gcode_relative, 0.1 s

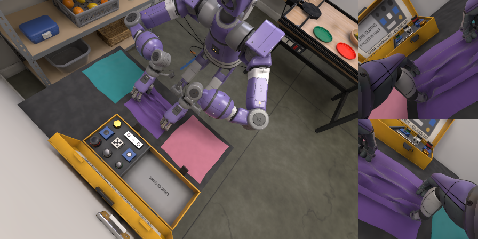R 491 -92 815, 1 0 -100, 100 -5 1, 51, tips 15 15 124, 21 80 125, 4 82 125, -13 78 122. L 501 92 815, 1 0 -100, -100 5 -1, 57, tips 15 -10 124, 21 -81 125, 4 -83 125, -12 -81 122. Base. Camera 871 248 1663, -44 -13 -89, -65 73 21

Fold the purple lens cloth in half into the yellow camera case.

T1 G91 G1 X0.0 Y0.0 Z0.0 A0.0 B0.0 C0.0 S19.5
T1 M100 (middle) 0.0 -1.2 0.0
T1 M100 (ring) 0.0 -2.3 0.0
T2 G91 G1 X0.0 Y0.0 Z0.0 A0.0 B0.0 C0.0 S39.1
T2 M100 (thumb) 0.5 -11.5 -1.3
T2 M100 (index) 0.0 4.9 -0.5
T2 M100 (middle) 0.0 2.7 -0.9
